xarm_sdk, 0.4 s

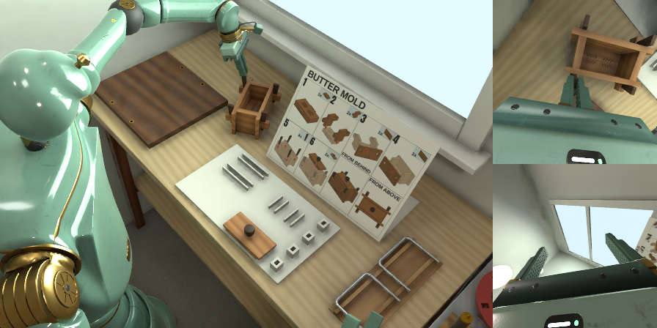R 551 -365 383, 53 59 61, 56 29 -77, 110. L 522 580 129, 26 -14 -96, -46 -89 0, 7. Base. Camera 324 -616 1079, 11 64 -76, 99 -17 1
right.set_servo_cartesian([550.6, -365.4, 383.3, -52.0, -10.5, -50.0])
right.set_gripper_position(850)
left.set_servo_cartesian([522.4, 580.4, 129.2, 179.9, -16.8, -27.4])
left.set_gripper_position(52)
base.move(0.0, 0.0, 0.0)

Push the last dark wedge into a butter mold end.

right.set_servo_cartesian([550.8, -365.3, 383.2, -52.0, -10.5, -50.0])
left.set_servo_cartesian([524.6, 579.1, 105.3, 179.9, -16.9, -27.4])
left.set_gripper_position(0)
